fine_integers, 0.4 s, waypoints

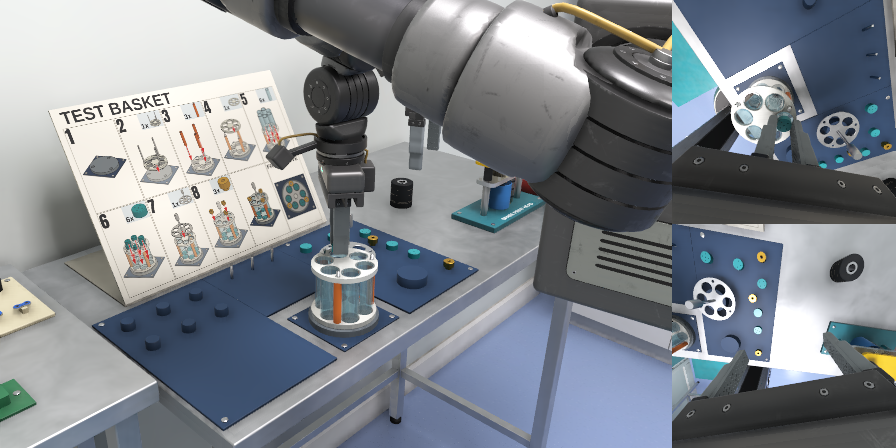R 451 -235 145, 0 0 -100, 21 -98 0, 104. L 440 40 91, 0 0 -100, 67 -74 0, 20. Base. Camera -13 726 492, 51 -76 -42, -83 -56 1
45069,-23479,14485,-31199,-3310,47,10416,43991,4010,9087,-29330,-11242,23,1964,0,0,0

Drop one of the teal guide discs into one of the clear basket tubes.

45056,-23462,14493,-31194,-3310,42,10416,44099,4055,8537,-29330,-11239,26,1567,5,0,-2
